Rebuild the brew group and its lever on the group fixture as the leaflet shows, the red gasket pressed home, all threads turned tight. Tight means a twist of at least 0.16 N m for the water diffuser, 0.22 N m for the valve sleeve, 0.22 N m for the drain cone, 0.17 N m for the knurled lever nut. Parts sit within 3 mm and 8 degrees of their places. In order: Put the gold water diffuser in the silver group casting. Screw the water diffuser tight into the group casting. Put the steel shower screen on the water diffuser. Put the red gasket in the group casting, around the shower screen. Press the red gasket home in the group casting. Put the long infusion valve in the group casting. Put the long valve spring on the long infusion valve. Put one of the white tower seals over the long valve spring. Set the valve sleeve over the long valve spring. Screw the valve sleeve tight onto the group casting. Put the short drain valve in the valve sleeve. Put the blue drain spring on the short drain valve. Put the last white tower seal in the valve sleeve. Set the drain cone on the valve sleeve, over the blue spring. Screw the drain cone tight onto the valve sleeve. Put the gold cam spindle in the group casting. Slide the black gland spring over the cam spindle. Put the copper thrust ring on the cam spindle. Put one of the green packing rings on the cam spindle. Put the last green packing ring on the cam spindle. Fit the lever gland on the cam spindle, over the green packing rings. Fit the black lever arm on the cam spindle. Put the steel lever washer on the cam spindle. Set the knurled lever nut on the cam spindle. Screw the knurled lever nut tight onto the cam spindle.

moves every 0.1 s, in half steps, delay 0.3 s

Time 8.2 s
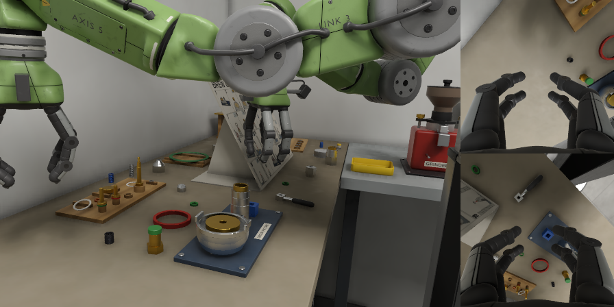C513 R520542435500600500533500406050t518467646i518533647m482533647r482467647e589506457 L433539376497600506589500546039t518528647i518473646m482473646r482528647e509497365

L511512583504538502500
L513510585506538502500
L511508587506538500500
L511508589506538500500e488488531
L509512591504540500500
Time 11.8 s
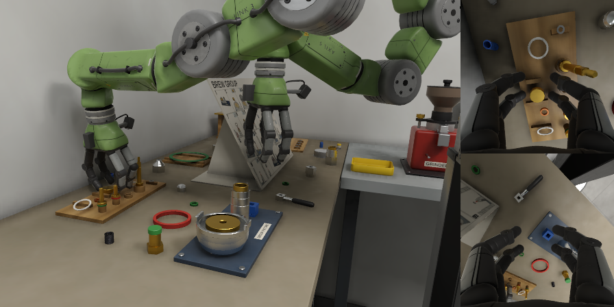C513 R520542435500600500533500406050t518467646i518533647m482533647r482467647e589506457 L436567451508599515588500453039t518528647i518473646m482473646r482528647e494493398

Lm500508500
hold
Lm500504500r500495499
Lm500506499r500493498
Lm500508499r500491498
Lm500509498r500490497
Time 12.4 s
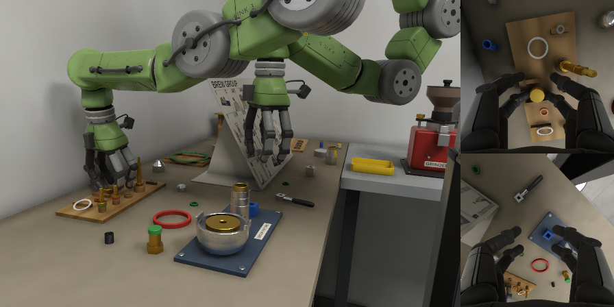C513 R520542435500600500533500406050t518467646i518533647m482533647r482467647e589506457 L436567450508599515588500453039t518528647i518473646m482480647r482520647e494493398

Lm500510497r500489496
Lm500511496r500487496
hold
hold
hold
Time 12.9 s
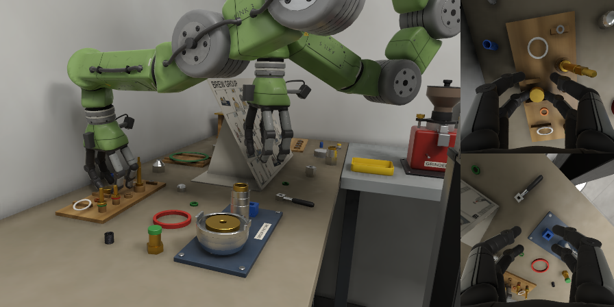C513 R520542435500600500533500406050t518467646i518533647m482533647r482467647e589506457 L436567450508599515588500453039t518528647i518473646m482481648r482519647e494493398

hold
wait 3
L504494498
L504488498
L502482500
L500476500
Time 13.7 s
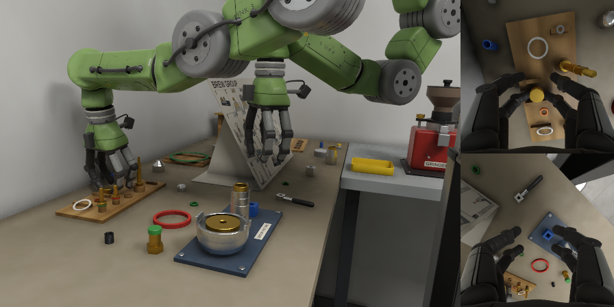C513 R520542435500600500533500406050t518467646i518533647m482533647r482467647e589506457 L436567450508599515588500453039t518528647i518473646m482481647r482519647e494493398

L500476498
L502478498
hold
hold
hold
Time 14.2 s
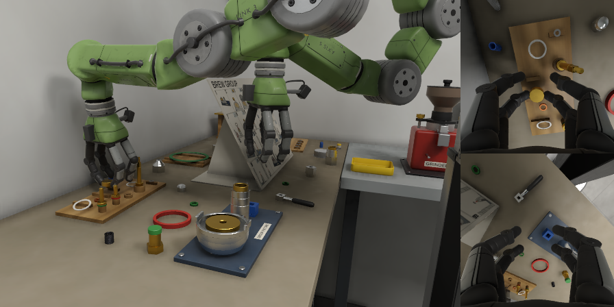C513 R520542435500600500533500406050t518467646i518533647m482533647r482467647e589506457 L437563450508599515588500453039t518528647i518473646m482481647r482519647e495493397

hold
L509484490
L519470479
L538460460
L555454445
L568452434500498500500
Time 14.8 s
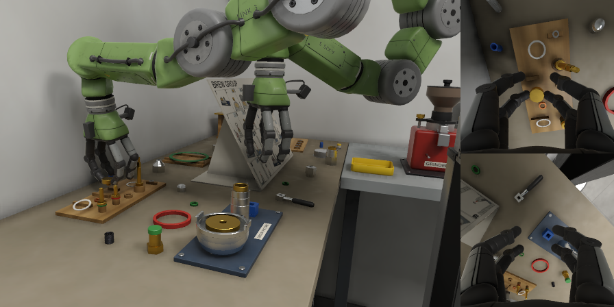C513 R520542435500600500533500406050t518467646i518533647m482533647r482467647e589506457 L437561450508599515588500453039t518528647i518473646m482481647r482519647e496493397

L572454430500496500500
Re498502500 L576462428498488498500e573512446
L580466430498478498500
L582472431498470500500
L584478431498466500500
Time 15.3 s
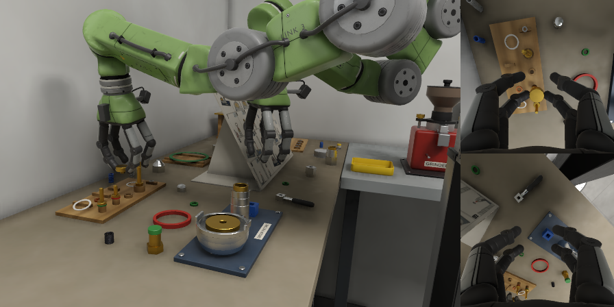C513 R520542435500600500533499406050t518467646i518533647m482533647r482467647e589506457 L449551438507598516589502454039t518528647i518473646m482481647r482519647e511501385

L586480431498464500500
L588484431498464500500
L588492431498466500500
L588498431498470498500
L586506431498476498500
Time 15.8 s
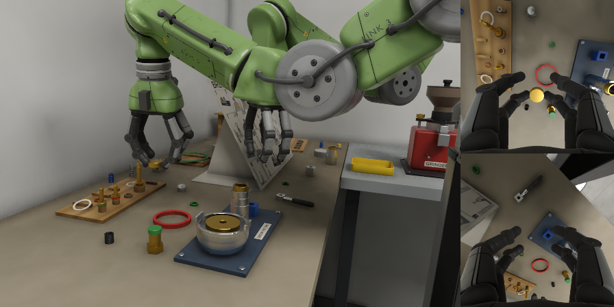C513 R520542435500600500533500406050t518467646i518533647m482533647r482467647e589506457 L471543419501599517598503478039t518528647i518473646m482481647r482519647e533505370

L582512431498484500500
L572526430498492500500e591508457
L558538435
R502500500 L535546456
L513542483498500498500
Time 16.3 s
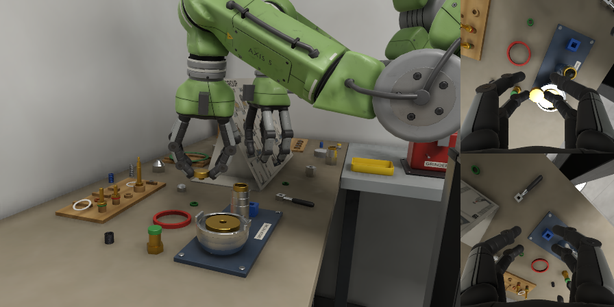C513 R520542435500600500533500406050t518467646i518533647m482533647r482467647e589506457 L492542401496599517600504502039t518528647i518473646m482481647r482519647e558508355

L500528496
hold
hold
hold
L502500500
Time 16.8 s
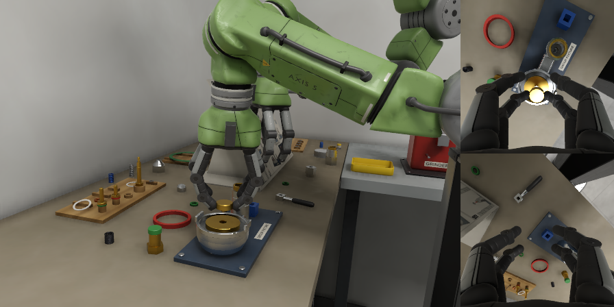C513 R520542435500600500533500406050t518467646i518533647m482533647r482467647e589506457 L500552392497599516600503503039t518528647i518473646m482481647r482519647e570510351

hold
hold
hold
hold
hold
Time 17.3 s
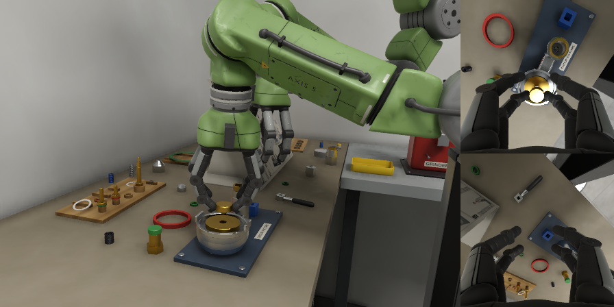C513 R520542435500600500533500406050t518467646i518533647m482533647r482467647e589506457 L500552392497599516600503503039t518528647i518473646m482481647r482519647e570510351

L500500502
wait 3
L500504500
L500510500
L502514498
L502514498
L502512500
L500512500
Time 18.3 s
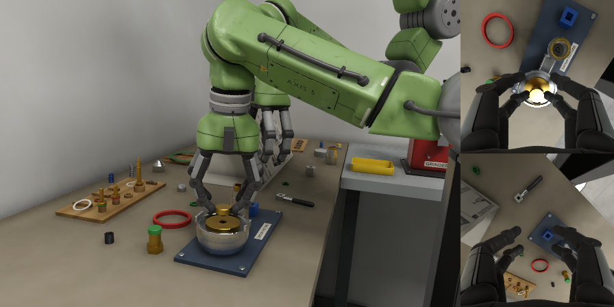C513 R520542435500600500533500406050t518467646i518533647m482533647r482467647e589506457 L500554392497599516600503503039t518528647i518473646m482481647r482519647e570510351

hold
Lm500503499r500499500
Lm500504498
Lm500507497
Lm500496499r500509500
Lm500490499r500516499
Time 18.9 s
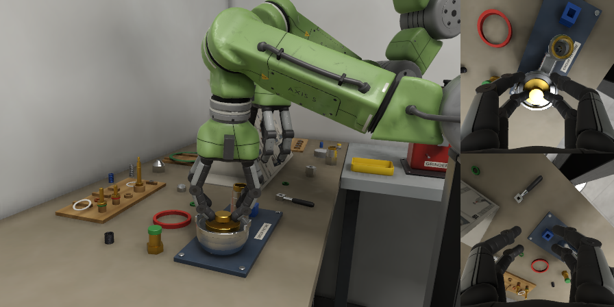C513 R520542435500600500533500406050t518467646i518533647m482533647r482467647e589506457 L500556392497599516600503503039t518528647i518473646m482479647r482518647e570511351

Lm500484500r500518499
Lm500492501r500521499
Lm500500501r500509501
Lm500505501r500501503
Lm500505500r500493504
Lm500503500r500488504
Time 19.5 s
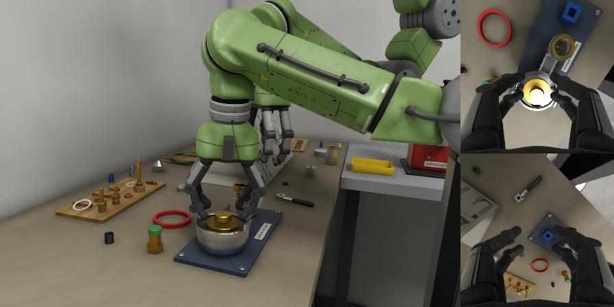C513 R520542435500600500533500406050t518467646i518533647m482533647r482467647e589506457 L500556392497599516600503503039t518528647i518473646m482467647r482533645e570511351

Lm500501500r500486502
Lr500484499
Lm500502499r500485495
Lr500493495
Lr500502496
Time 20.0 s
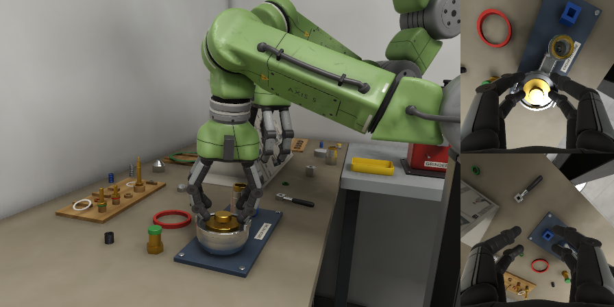C513 R520542435500600500533500406050t518467646i518533647m482533647r482467647e589506457 L500556392497599516600502503039t518528647i518473646m482472648r482527650e570511351

Lt500497500i500502500m500503500r500495498
L496502496496494500500t500495500i500508500m500505500r500498499
L499502490490488497500t500495500i500504500r500499499
L499502488484484497500t500495500i500504500m500505500r500499499
L499502486484482497500t500495500i500504500m500504500
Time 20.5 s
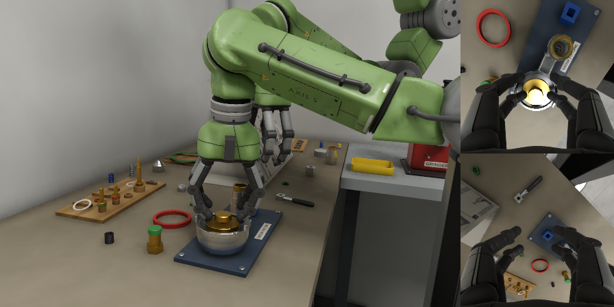C513 R520542435500600500533500406050t518467646i518533647m482533647r482467647e589506457 L500556392497599516600502503038t518527647i518473646m482475646r482526647e570511351

L499502488484482495500t500496500
L499502488486484495500t500494498i500509497m500509497r500489497
L500500494492490498500t500493498i500510497m500510497r500487497
Lt500493498i500509497m500510497r500488497e492514504
Lt500494498i500508498m500508498r500491498e496514502
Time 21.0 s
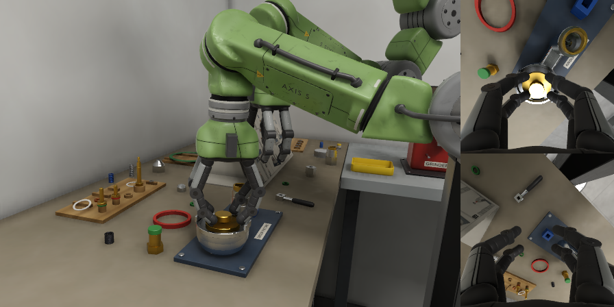C513 R520542435500600500533500406050t518467646i518533647m482533647r482467647e589506457 L500557388499600504599501517022t518519647i518480646m482481646r482525646e567511351

Lt500505502i500493503m500492503r500504503
hold
Lt500502502i500496503m500493503r500503503
Lt500496501i500503501m500498501r500497501
Lr500495500
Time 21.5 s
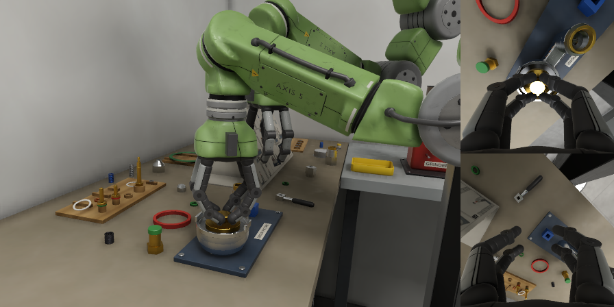C513 R520542435500600500533500406050t518467646i518533647m482533647r482467647e589506457 L500557388500600500598500521005t518511644i518490644m482491644r482512644e565513351

Lt500495500i500505500r500495500
Lt500494500i500505500r500495500
Lt500494500i500505500r500495500
Lt500497500i500505500r500495500
Lt500501500i500505500r500494500
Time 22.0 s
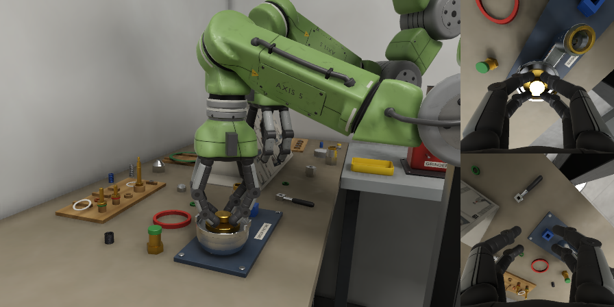C513 R520542435500600500533500406050t518467646i518533647m482533647r482467647e589506457 L500557388500600500598500521007t518511647i518488647m482483647r482512647e565513351

Lt500491496i500512495m500512496r500488495
Lt500482491i500523487m500524490r500477487
L500502500500504500500t500479489i500527483m500527487r500474483
L500500500500522500500t500483491i500524486m500517491r500479487
L500500500500546500500i500522487m500515493r500481489
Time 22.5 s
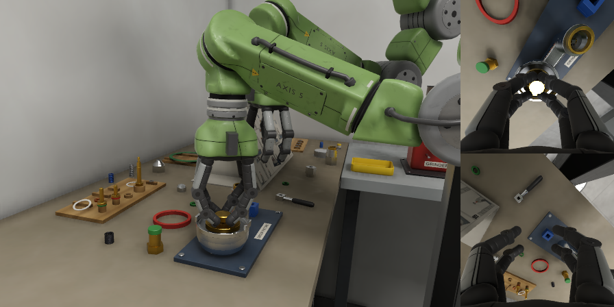C513 R520542435500600500533500406050t518467646i518533647m482533647r482467647e589506457 L500557388500600500598500521000t519507647i518493647m482486646r482507647e565512351

L500500500500576500500
L500500500500598500500t499484492
L500500500500610500500t499482491i500526485m500518491r500478487
L500500500500612500500t499480489i500529483m500521489r500475485
L500500500500612500500t500478487i500531480m500523486r500472482
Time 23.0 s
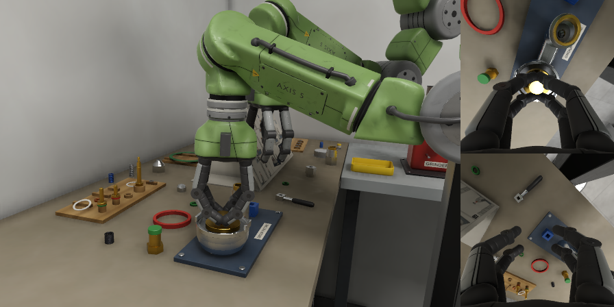C513 R520542435500600500533500406050t518467646i518533647m482533647r482467647e589506457 L500557388500600500600500491000t519504646i518494646m482493644r482504645e566511351

L500500500500612500500i500532480m500523486
L500500502500612500500e500492500
L500500502500612500500e498500500
L500500502500612502500
L502500500500612502500m500523487
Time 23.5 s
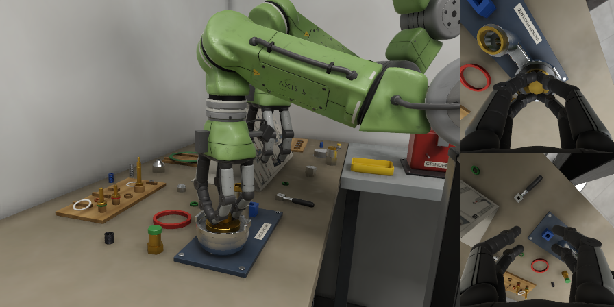C513 R520542435500600500533500406050t518467646i518533647m482533647r482467647e589506457 L500557387500600500556500417000t519503646i518494646m482494643r482504645e566508351

L502500500500612500500
L502500500500612500500
L502500500500612500500
L502500500500612500500t499481489i500529482m500520489r500474484
L502500500500612500500t499479487i500532480m500523487r500472482
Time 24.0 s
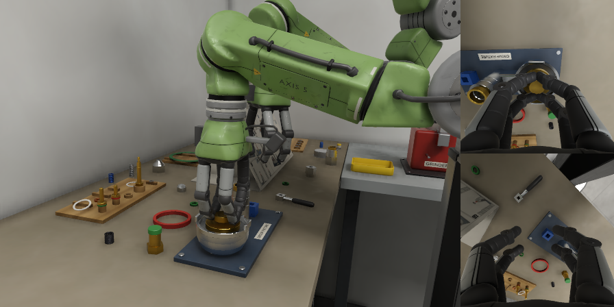C513 R520542435500600500533500406050t518467646i518533647m482533647r482467647e589506457 L500557387500600500461500408000t519503646i518494646m482494643r482504645e566505351

L502500500500612502500
L502500500500612502500
L502500500500612500500
L502500500500612500500
L502498498502612500500t499481489i500529483m500519489r500475485
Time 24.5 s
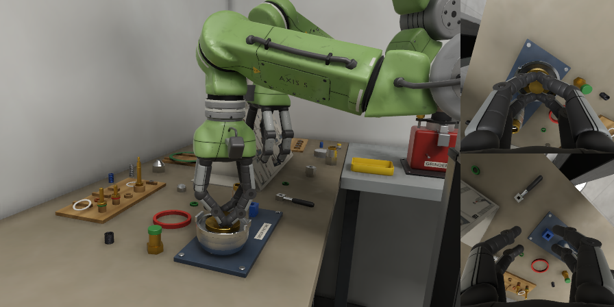C513 R520542435500600500533500406050t518467646i518533647m482533647r482467647e589506457 L500557388501600500400500492000t519503646i518494646m482494643r482504645e567501351

L500498498502612500500t499480488i500530481m500521488r500473483
L500500500500612500500t499479488i500531481
L500500500500612500500t499479487i500532480m500523487r500472482
L500500500500612500500t499481489i500529483m500520489r500475485
L500500500502612500500t499485492i500524487m500514493r500480489
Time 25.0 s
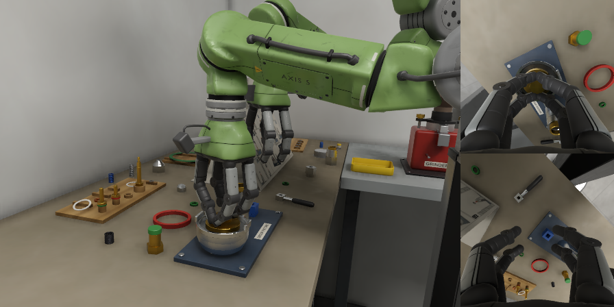C513 R520542435500600500533500406050t518467646i518533647m482533647r482467647e589506457 L500557388500600500439500579000t519503646i518493646m482494643r482504645e567499350

L500500500500612500500
L500500500500612500500
L500500500500606500500i500523487
L500500500500568500500i500524487
L500500500500528500500
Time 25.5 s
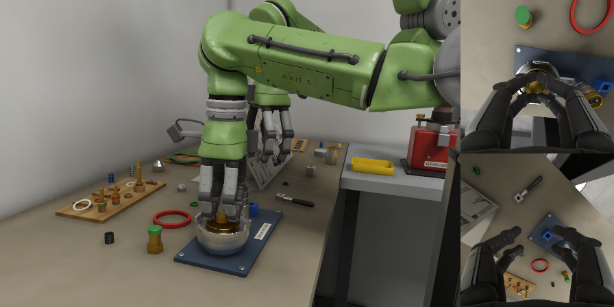C513 R520542435500600500533500406050t518467646i518533647m482533647r482467647e589506457 L500557388500600500533500595000t519504646i518493647m482494644r482504646e567499350

hold
Lt499483491i500525486m500516492r500478488
Lt499485492i500522488m500514493r500481489
Lt499492495i500515492m500508496r500488493e498508502
Lt499505499i500500498m500497501r500502499
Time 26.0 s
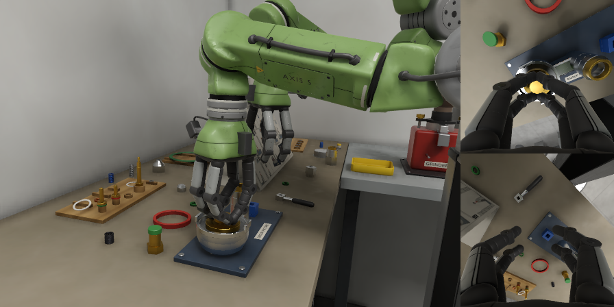C513 R520542435500600500533500406050t518467646i518533647m482533647r482467647e589506457 L500557388499600500574501567000t519504646i518493647m482494644r482504646e567499350

Re500498500 L500500500500498500500t499513500i500490500m500489503r500512501e498514502
Lt500513501i500489501m500489503r500514502
L502498500500498500500t500511501i500489501r500514501
L502498500500494498500t500505501i500495501r500510501
L502500500500478500500t500501500i500498500r500504500
L500500500500456500500t500499500r500499500
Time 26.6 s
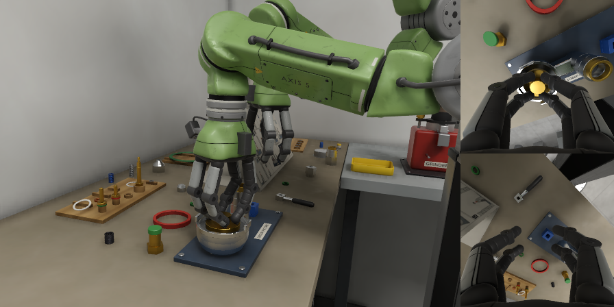C513 R520542435500600500533500406050t518467646i518533647m482533647r482467647e589506457 L500557388499600500574501568012t518514646i518487646m482486646r482513646e567502350

L500500500500428500500r500497500
L500500500500406500500
L502500500500394500500
L502500500500392500500
L500500500500392500500
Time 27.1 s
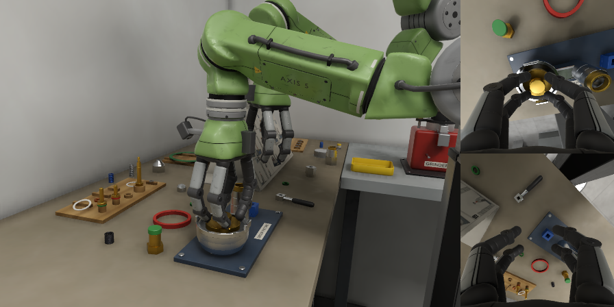C513 R520542435500600500533500406050t518467646i518533647m482533647r482467647e589506457 L500557388500600500550500586021t518518647i518482647m482482647r482520647e567503351

L500500500500392500500
L500500500500392500500
L500500500500392500500
L500500500500394500500
L502500500500394500500
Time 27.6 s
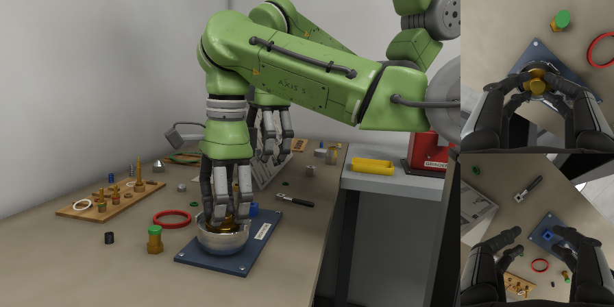C513 R520542435500600500533500406050t518467646i518533647m482533647r482467647e589506457 L500557388500600500459500591020t518518647i518482647m482482647r482518647e566508351

L502500500500392500500
L500500500500392500500
L500500500500392498500
L500500502500392498500
L500500502500392500500
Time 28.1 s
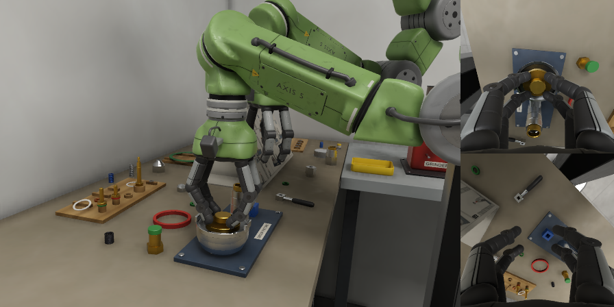C513 R520542435500600500533500406050t518467646i518533647m482533647r482467647e589506457 L500557387500600500402500519020t518518647i518482647m482482647r482518647e565513351

L502500500498394500500
L502500500500392500500
L502500500500392500500e500502500
L500500500500392500500
L500500500500394498500e500498500
